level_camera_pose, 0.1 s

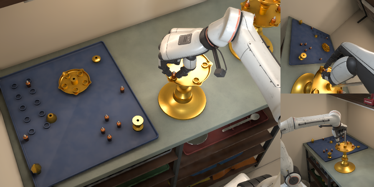R 100 960 746, -2 99 15, -98 -5 21, 2, tips 21 48 176, 23 80 178, 9 64 89, -14 61 80, -31 59 72. Base. Camera 1182, 0 82 57, 100 1 0
R525740437498599515402495521002t500500500i500500500m500500500r500500500l500500500 B500500500

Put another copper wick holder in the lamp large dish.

R525741437498599515402495521000t501511497i502489496r499500500l501500501
